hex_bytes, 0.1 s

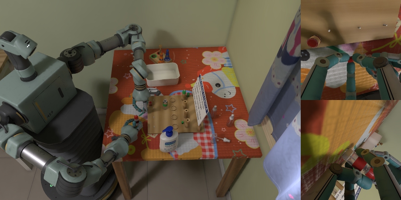R -108 1079 726, 29 42 86, 11 -90 41, 29, tips 0 29 103, 21 9 153, -16 4 151. L -74 1056 800, 2 98 -21, 45 -20 -87, 9, tips 0 12 146, 11 -6 146, -11 -6 146. Base. Camera 1102, -2 77 64, 100 3 0

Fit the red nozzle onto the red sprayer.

804803802800800800E5E8008008008008008008008008007E17727B56BA7B0878FFF800800800800800800800800800800800800
